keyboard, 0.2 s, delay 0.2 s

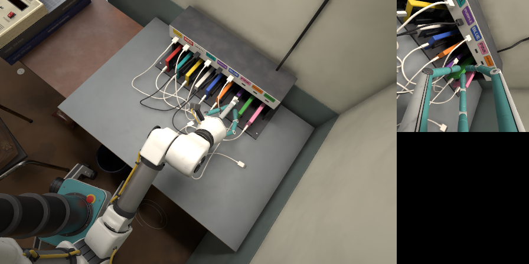R 170 714 317, 51 53 67, 85 -42 -32, 14, tips 0 -13 200, 11 6 199, -12 7 199. Base. Camera 841, 8 95 31, 100 -8 0

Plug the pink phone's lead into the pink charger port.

> a1 f12 w2 q1
